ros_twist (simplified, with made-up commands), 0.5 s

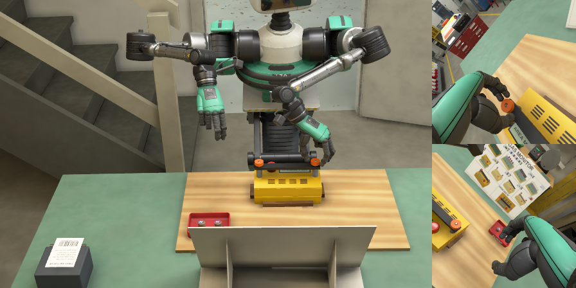R 518 -200 227, 2 2 -100, 98 22 2, 44, tips 15 17 124, 24 76 126, 6 76 125, -10 40 66, -21 39 60. L 536 85 133, -1 0 -100, -32 -95 1, 31, tips 15 -24 124, 24 -69 125, 6 -70 125, -10 -41 65, -21 -39 59. Base. Camera 2077 -64 1151, -85 -8 -53, -6 100 -6

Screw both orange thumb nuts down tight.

right_twist: {linear: {x: -0.003, y: -0.029, z: 0.008}, angular: {x: -0.01, y: 0.00, z: 0.35}}
right_gripper: {position: 0.044}
right_thumb: {thumb_x: 0.000, thumb_y: 0.000, thumb_z: 0.000}
right_index: {index_x: 0.000, index_y: 0.000, index_z: 0.000}
right_middle: {middle_x: 0.000, middle_y: 0.000, middle_z: 0.000}
right_ring: {ring_x: 0.000, ring_y: 0.000, ring_z: 0.000}
right_little: {little_x: 0.000, little_y: 0.000, little_z: 0.000}
left_twist: {linear: {x: 0.000, y: 0.000, z: 0.000}, angular: {x: 0.00, y: 0.00, z: 0.00}}
left_gripper: {position: 0.031}
left_thumb: {thumb_x: 0.000, thumb_y: 0.000, thumb_z: 0.000}
left_index: {index_x: 0.000, index_y: 0.000, index_z: 0.000}
left_middle: {middle_x: 0.000, middle_y: 0.000, middle_z: 0.000}
left_ring: {ring_x: 0.000, ring_y: 0.000, ring_z: 0.000}
left_little: {little_x: 0.000, little_y: 0.000, little_z: 0.000}
cmd_vel: {linear: {x: 0.000, y: 0.000}, angular: {z: 0.000}}
